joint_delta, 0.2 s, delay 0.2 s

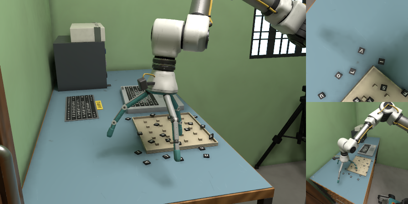R joints 127 9 -130 95 119 -48 146, 652 42 48, 14 13 -98, 21 -97 -10, 175, tips 0 -124 183, 107 62 182, -108 62 182. Torso joints 280. Base. Camera 796 733 415, -19 -93 -33, -98 20 0

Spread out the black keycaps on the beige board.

R517487509536501510502500t500500500i500500500m500500500 T502 B500500500
